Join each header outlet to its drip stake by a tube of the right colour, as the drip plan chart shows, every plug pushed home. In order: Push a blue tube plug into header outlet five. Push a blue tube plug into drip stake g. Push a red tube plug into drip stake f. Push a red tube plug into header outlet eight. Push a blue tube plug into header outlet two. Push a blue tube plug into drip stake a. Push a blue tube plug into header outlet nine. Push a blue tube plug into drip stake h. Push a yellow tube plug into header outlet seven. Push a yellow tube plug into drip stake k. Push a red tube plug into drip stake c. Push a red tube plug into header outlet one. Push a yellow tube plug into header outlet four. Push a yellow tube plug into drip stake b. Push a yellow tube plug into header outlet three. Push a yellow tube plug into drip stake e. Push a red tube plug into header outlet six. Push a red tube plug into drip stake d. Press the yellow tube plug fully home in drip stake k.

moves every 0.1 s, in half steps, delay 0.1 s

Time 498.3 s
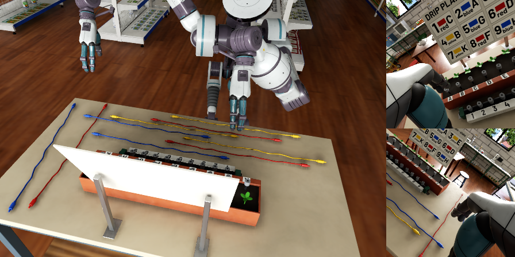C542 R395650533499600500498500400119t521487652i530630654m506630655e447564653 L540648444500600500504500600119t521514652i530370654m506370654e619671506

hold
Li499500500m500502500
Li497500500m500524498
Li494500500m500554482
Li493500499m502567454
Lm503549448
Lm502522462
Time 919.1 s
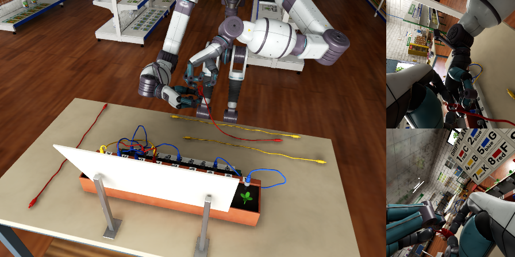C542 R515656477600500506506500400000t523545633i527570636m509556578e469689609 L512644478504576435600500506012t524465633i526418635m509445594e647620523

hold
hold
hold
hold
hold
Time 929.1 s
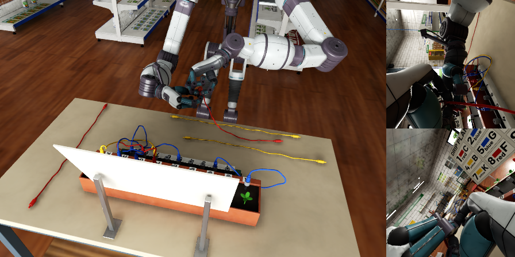C542 R515657477600500506506500400000t521545634i527570637m509556578e470689610 L511651475494555417599511501000t522453632i528428634m509444579e653632531

hold
hold
hold
hold
hold
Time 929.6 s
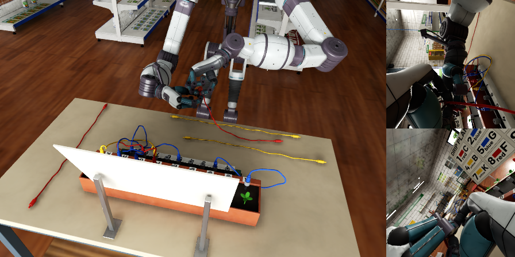C542 R515657477600500506506500400000t521545634i527570637m509556578e470689610 L511651475494555417599511501000t522453632i528428634m509444579e653632531

L501502501500502508500
L500500500499504516500t504489495i502511495
L503500500499508524500t503490496i501510496
L504500501498510531500t504491496i501509496
L506502500497510533500
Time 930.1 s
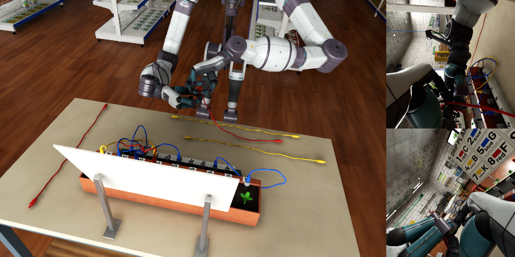C542 R515656477600500506506500400000t521545634i527570637m509556578e470689610 L511651475487554417598521498000t522453632i528428635m509444579e657635534

L506504500497510533500t503492497i501508496
L504504501498508531500
L506504503499508530500
L506504500498508526500
L506504500496506518500
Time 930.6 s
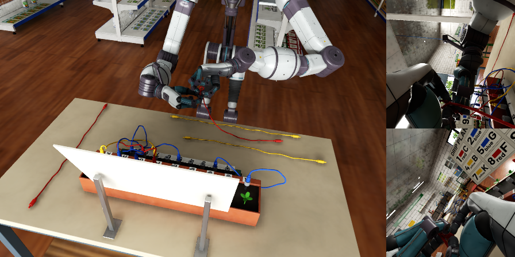C542 R515656477600501506506500400000t521545634i527570637m509556578e469689610 L512650475466546418588547490000t521453632i527428635m509444579e663649546

L503504500497502511500
Li502508496
hold
hold
Li501508496
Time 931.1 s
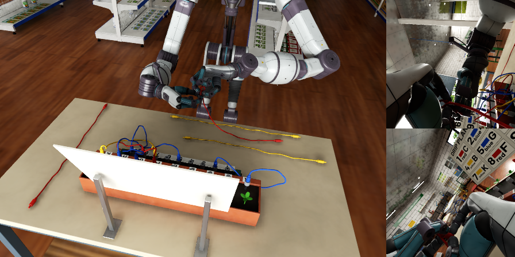C542 R515656477600500506506500400000t521545634i527570637m509556578e470689610 L512650475460542418583554488000t521453632i527428635m509444579e663655552

hold
hold
hold
hold
hold
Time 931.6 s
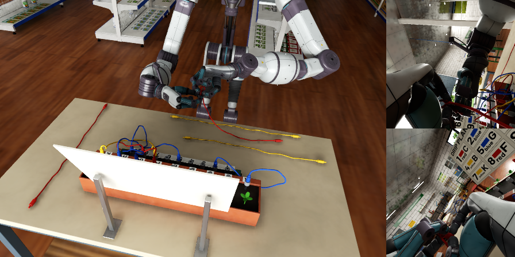C542 R515657477600500506506500400000t521545634i527569636m509556578e470689610 L512650475460542418583555487000t521453632i527428635m509444579e663655552

hold
Lt504493498
Lt504496498i501505497m500501502
Lt503502500i500500499m500502508
Lt503507501i500496500m500501509
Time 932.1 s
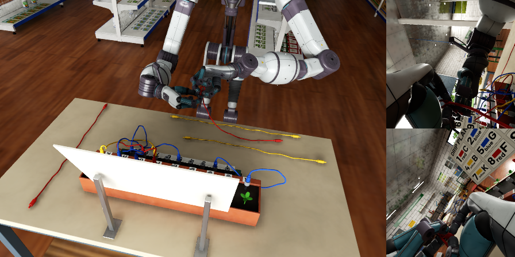C542 R515657477600500506506500400000t521545634i527569636m509556578e470689610 L512650475460542418583555487000t521453632i527428635m509444579e663655552

Lt503508502i499495500m500500508
Lt503508502m500499510
Lt503507502m500499510
Ri503486492 Lt503505502i500499499m500499509
Rt503511495i502490495 Lt501501500i500500499m500499506
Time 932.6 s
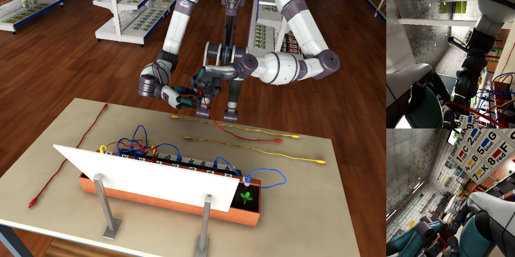C542 R515656477600500506506500400000t522545634i527569636m509556578e470689609 L512651475460542418583555487008t524462633i526421636m509446593e663655552

Rt503508496i501492496 Lt500498500i500501499
Ri499492496 Li500502499m499499501
Lt499497499i500503499m499499500
Lm499500500
Lt500497499i501503499m500500499
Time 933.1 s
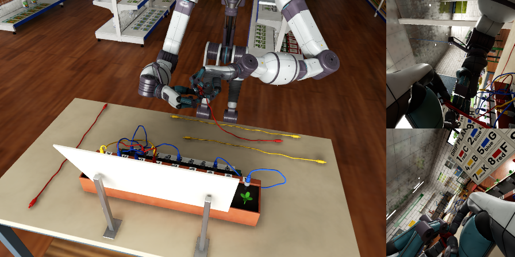C542 R515656477600500506506500400000t523545634i528569636m509556578e469689609 L512651475460542418583555488009t524462634i526421635m508445597e663655552

Li501503499m500500497
Lt501497498i501504498m501501496
Lt501496498i501505498m500501496
Lm500501496
Li500504499m500500496
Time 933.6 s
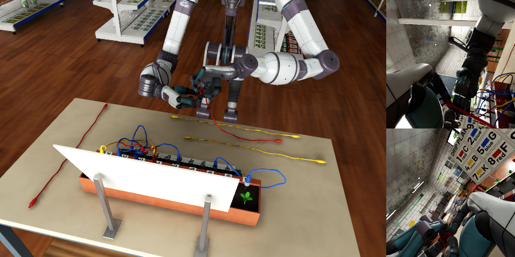C542 R515656477600500506506500400000t523545634i528569636m509556578e470689610 L512651475460542418583555488006t524461633i527423635m509446592e663655552

Lt500497499i500503499m500500496
Lm500500496
Li500502499m500500496
Lt500498499i500502500
Lm500499499
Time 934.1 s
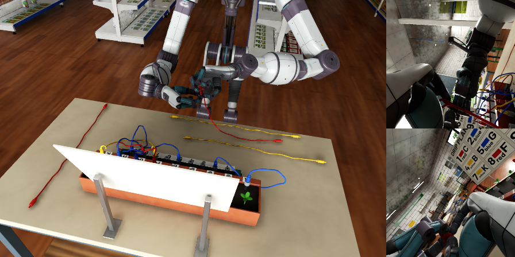C542 R515656477600500506506500400000t523545634i528569636m509556578e470689610 L512650475460542418583555488006t524461633i526424635m508446585e663655552

Rt501509496
Lt500497499
Lm500500501
Li500501499m500500502
Lt500498499m500500503
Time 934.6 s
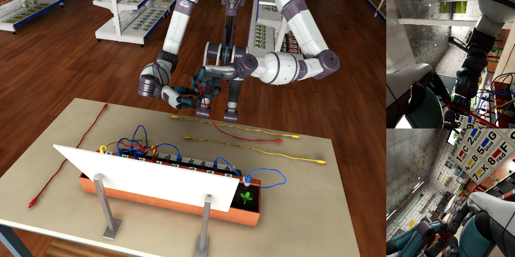C542 R515656477600500506506500400000t522545634i528569637m509556578e470689609 L512650475460542418583555488007t524462634i526424635m508445584e663655552

Lm500500503
Li500501500m500500503
hold
Lm500500502
L500500500501500499500m500500502
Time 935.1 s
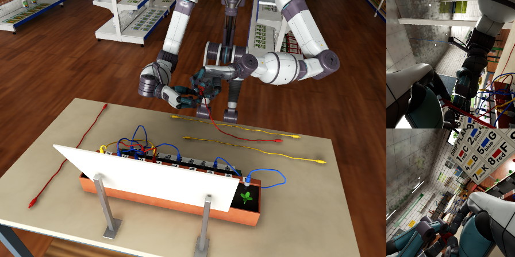C542 R515656477600500506506500400000t522545634i528569637m509556578e470689609 L512651475460542418583555487007t523462633i526423636m508446588e663655552

L497500500500498492500m500500502
L496498502500496483500e502452460
L494496500502494474500
L493496502504492470500
L493498502503492467500m500500502
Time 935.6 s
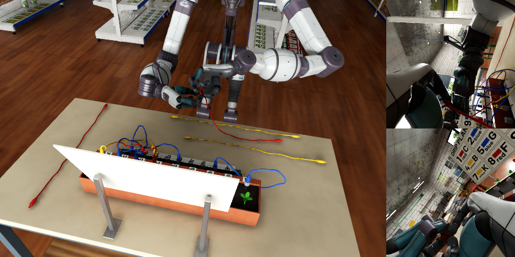C542 R515656477600500506506500400000t522545634i528569637m509556578e470689609 L512650475467546417589545490007t523462633i526423636m508446589e663647545

L493500502505492466500
Rt501510495i501491494 L493498502505492466500t501499500
Rt501509496i501491495 L492500503505492466500
Ri501492495 L493500502503492467500
Rt502510495i502491495 L496500502503492467500
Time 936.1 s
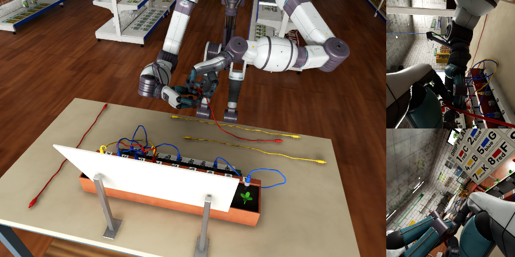C542 R515656477600500506506500400000t521545634i527569636m509556578e470689609 L511651475489554417598517498006t523461633i526424636m509446591e656632532

Rt502509496i502492496 L496500502504492473500
Rt502508496 L497500500502494480500
hold
Rt502509496
Rt504509496i501493496
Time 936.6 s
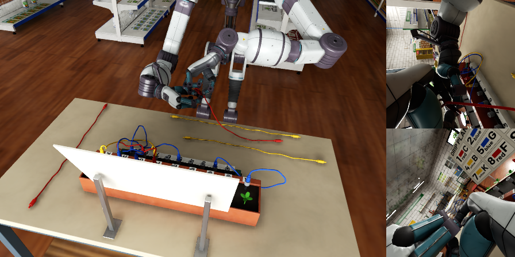C542 R515656477600500506506500400000t521545634i528569636m509556578e470689609 L511651475504556417600497503006t523461634i526423636m509446591e648625525

hold
L500500500
Ri501492496
Rt503511495i501491495
Rt503513494i501489494
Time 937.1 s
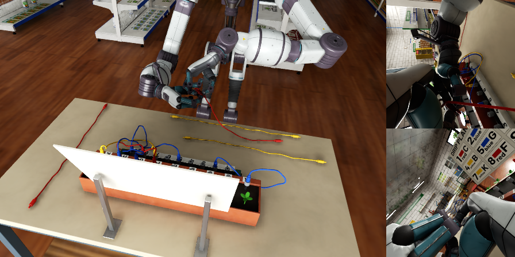C542 R515656477600500506506500400000t522545634i528569636m509556578e470689609 L511651475504556417600497503006t523461634i526423636m509446591e648624525

Rt503514493i502488493 L501500501t501501500i500499500
Rt503513493i502489494 L501496501t501505500i499494500m500499502
Rt503512494i502490495 L501492501t501508501i499492499
Rt503508496i502493497 L501490501i499493499
L502490504t500504499i499495499m500500501
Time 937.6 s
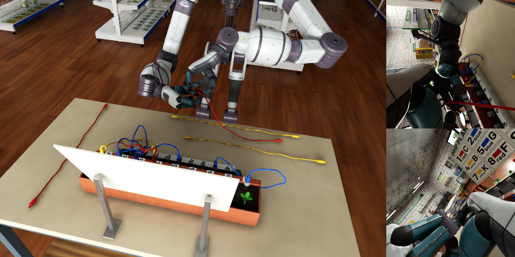C542 R515656477600500506506500400000t522545634i527569636m509556578e469689609 L511650475504556418600497503013t524465634i526418636m509446592e648624525

Ri501493496 L502488504t500501499i500498500m500500501
L503484506
L503478506i500501500
L503474508e501480493
L503472508
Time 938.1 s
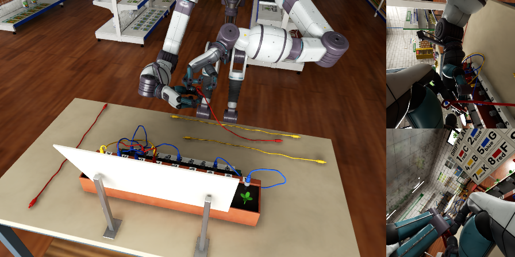C542 R515656477600500506506500400000t523545634i527569636m509556578e469689609 L512646477504556417600497503019t524469633i525414635m509446593e649622524

L503474508
L503474508
L502478507
L502484504
L500492503
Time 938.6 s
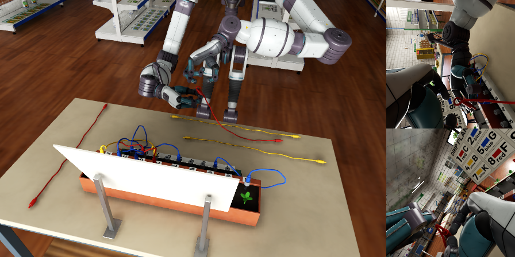C542 R515656477600500506506500400000t523545634i527568636m509556578e469689609 L512639479504556417600497503018t524469633i525414635m509446593e649618523

hold
L500500500
hold
Lt500499500i500502500
L502496504t500495500i501505500
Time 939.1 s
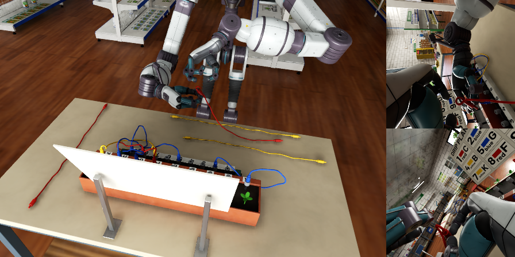C542 R515656477600500506506500400000t524545634i527568635m509556578e469689609 L512638479504556418600497503018t524469633i525414635m509446593e649618523

L503492508
L503484514i501504500
L506480520
R499506501502500504500 L513480518503496500500t500499500
R496516504502500510500 L522486515504492504500t500503500
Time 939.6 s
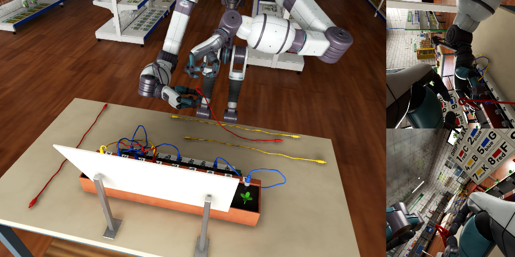C542 R515656477600500506506500400000t524545634i527568635m509556578e469689609 L513635482504556417600497503011t524464633i526420635m509446593e650617523

R493528507502502518500 L533494506507486507500t500498499i500505499m500500498
R492538512502504524500 L544502500510482510500t500501500i500501500m500500499
R489540514502504530500 L551504496512480511500t500499500i500501500e533506515
R485542516504502534500 L554506493510478512500t500499501i500498501m500500501e534504516
R483536515504502537500t501509495 L554504493509478511500t500499500e534508519
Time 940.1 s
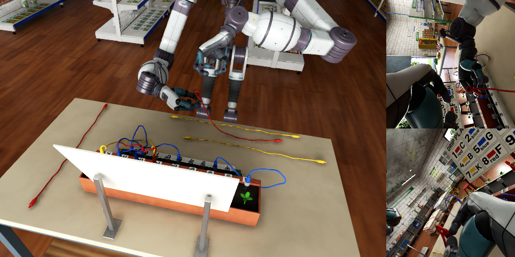C542 R513665479598518504503502400000t524545634i527568635m509556578e463688613 L523634484510563423599503516010t524464633i527422635m509446592e656618526

R482530513504504537500 L551504493510478510500t500499500e533508520
R481530515504504537500t502511495i502491496 L554508493512478511500
R482530516504502537500t501509496i501493497 L554508493512478511500
R482530516505502538500t502510495i502492496 L554508493512478511500
R482526513505504538500i501493496 L552504492510478512500
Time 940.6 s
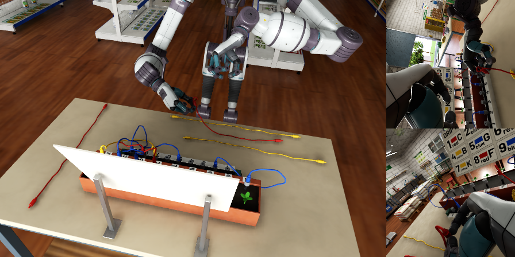C542 R508675483587549502499506400000t523545635i528568636m509556578e450683617 L538637482517572433593511536009t524463633i526421635m509446593e665620532

R482526513502504538500t502511494i502491495 L555506492510478510500
R483528515502502538500t502512494i502490495 L555508492510478510500
R482528513505502538500t502513493i502489494 L555506492512478511500e534496522
R483528515505504538500t502515492i502487493 L554506493512478511500e534494522
R483530515504504537500t503516491i502487493 L555504492509478511500e534494522
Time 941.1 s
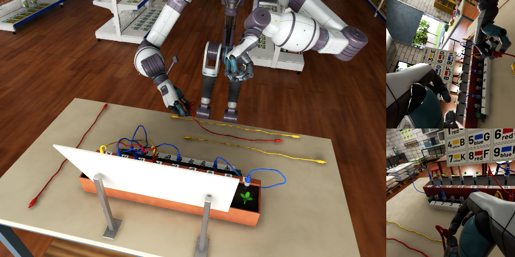C542 R502684487565576502493509401000t524545635i528568635m509556578e441678618 L553639481521580445582516555009t524463633i526421635m509446593e675621538

R483530515504502537500i502488494 L554508493510478512500e535496525
R482526513505502538500i502489494 L554510493512478511500
R482518510504504540500t502515491i502490495 L554506490512478511500
R479522510505504538500t502513493i502490495 L552514492512480511500
R479522510505502538500 L551522493512478511500
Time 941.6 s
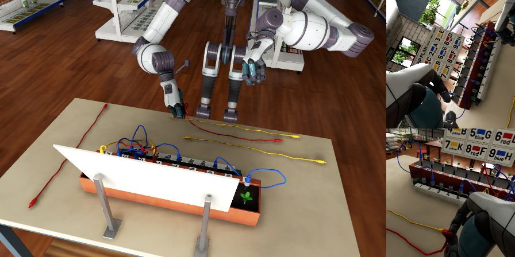C542 R495692491536593503487508401000t525550632i529564633m509556578e437675616 L567641479522588458567518572009t524463633i526421635m509446593e684620545

R506494497498498490500 L487494502497504497500
R515484493497498475500
hold
R499500499
hold
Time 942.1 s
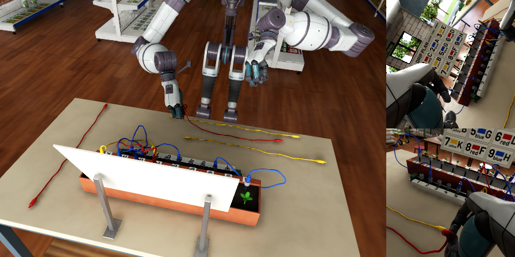C542 R495692491533594503486508401000t524550633i528564634m509556578e437674616 L568641479522589459566518573009t524463633i526421635m509446593e684620545

L503500500
hold
hold
hold
hold
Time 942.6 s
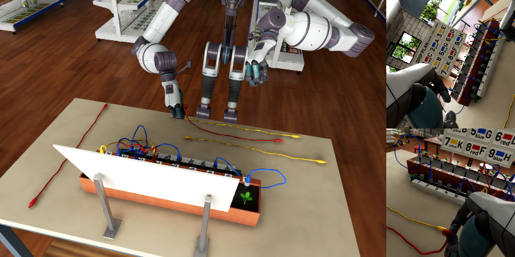C542 R495692491534594503486508401000t524550633i528564634m509556578e437675616 L568641479522589459566518573009t524463633i526421635m509446593e684620545

hold
hold
hold
L497506500504500504500t500501500i499499500
L494512500507500510500t500502500i499498500
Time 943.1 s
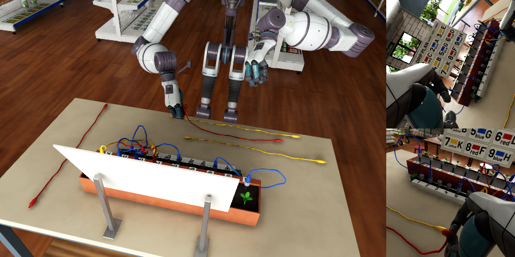C542 R495692491534594503486508401000t524550633i528564634m509556578e437675616 L568641479522588459566518573009t524463633i527421635m509446593e684620545

L490520502512498517500
L487526502516498524500
L486532503519498529500e515512519
L483534503521496531500e516512521
L483536503522496532500
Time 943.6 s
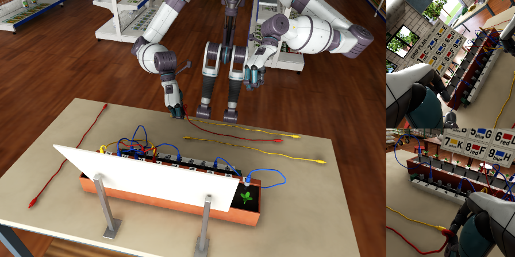C542 R495692491534594503486508401000t524550633i528564634m509556578e437675616 L565647480507595470562519576012t524465633i526419636m509446593e686623548

L483536503522496532500
L486540503522496532500
L484538502521498531500
L483538503521498531500
L483538503522496532500
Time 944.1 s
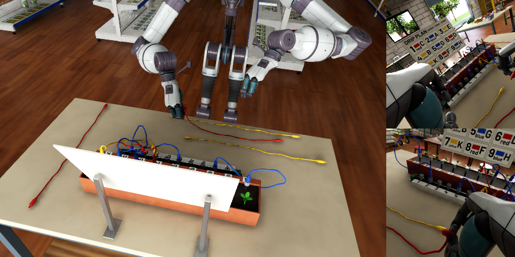C542 R495692491534594503486508401000t524550633i528564634m509556578e437675616 L559657482480597490553519582012t524465633i526419636m509446593e689628554

L483540503522496532500
L485540505522496532500
L485540505522496532500
L483540503521496531500
L482542505521496531500
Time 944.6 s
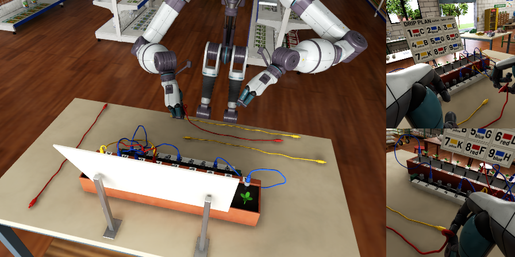C542 R495692491534594503486508401000t524550633i528564634m509556578e437674616 L553667484453588508545516588012t524465633i526419636m509446593e690635560

L482542505521496531500
L482542505521496531500e496524516
L479540505521496531500
L473538505516498526500
L466534506513498521500
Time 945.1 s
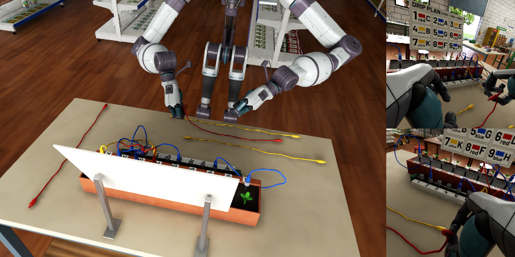C542 R495692491534594503486508401000t524550633i528564634m509556578e437674616 L547677485430568522539510592012t524465633i526419636m509446593e689642564

L459528505512498517500
L454526508509498514500
L452526507507498510500
L452526507507498510500
L452524507507498510500
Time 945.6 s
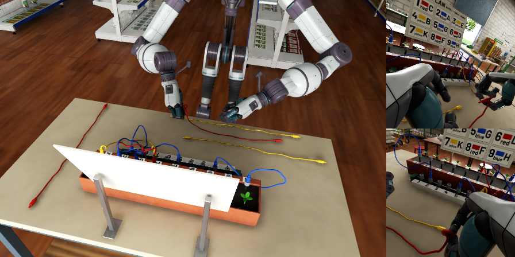C542 R495692491534594503486508401000t524550633i528564634m509556578e437674616 L536684487421555527536506593012t524465633i526419636m509446593e681652565

L454526508507498510500
L452524507506498511500
L452524507507498513500
L452526507509498511500e462528500
L454526508507498510500
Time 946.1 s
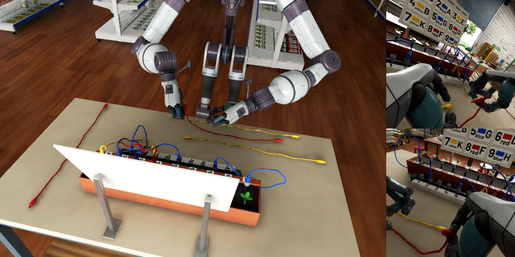C542 R495692491534594503486508401000t524550633i528564634m509556578e437674616 L523690489415544530535503594012t524465633i526419636m509446593e670662565

L455524507506498508500
L459524505506498508500
L469516504504498507500
L482510502503500506500
L492504500
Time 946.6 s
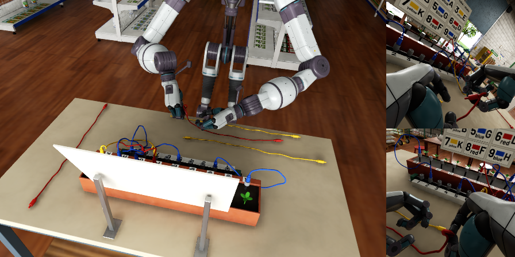C542 R495692491534594503486508401000t524550633i528564634m509556578e437674616 L511696491412535531534500594012t524465633i526419636m509446593e661669565

hold
hold
L501500501
L499500501
L493506504
